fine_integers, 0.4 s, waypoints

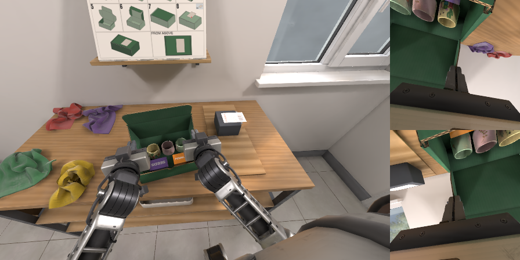R 450 -125 167, 95 -6 -30, 7 100 2, 2. L 458 95 170, 96 0 -29, 0 100 -2, 2. Base. Head -17 45. Camera 117 -24 532, 68 -21 -71, -29 -96 0
45010,-12487,16714,737,18721,-323,228,45817,9535,16996,-137,18700,-147,209,0,0,0,-2979,7861

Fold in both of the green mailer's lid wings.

43093,-12627,13084,681,15920,-308,0,43825,9606,13194,-174,15912,-216,0,12,0,1,-2997,7861
